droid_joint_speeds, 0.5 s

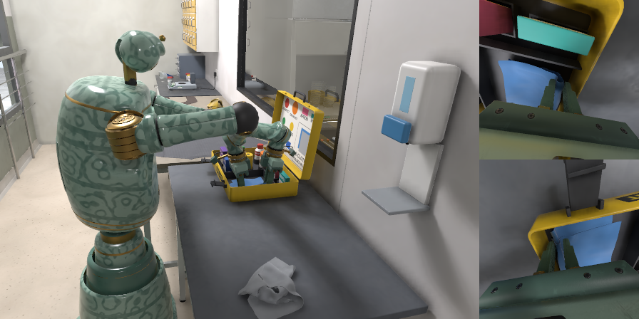R joints 111 8 -121 100 -114 70 -106, 469 -13 50, 17 1 -99, 0 100 1, 17. L joints 83 -10 -66 35 105 -120 -97, 574 -14 56, -15 0 -99, 0 -100 0, 16. Torso joints 275. Base. Camera 133 -1174 663, 25 89 -38, 97 -26 3

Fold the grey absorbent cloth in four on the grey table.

[0.16, 0.06, 0.09, 0.08, 0.13, 0.11, -0.09, 0.85, 0.09, 0.11, 0.04, 0.28, 0.24, -0.25, 0.46, 0.82, 0.000, 0.000, 0.000, 0.000]
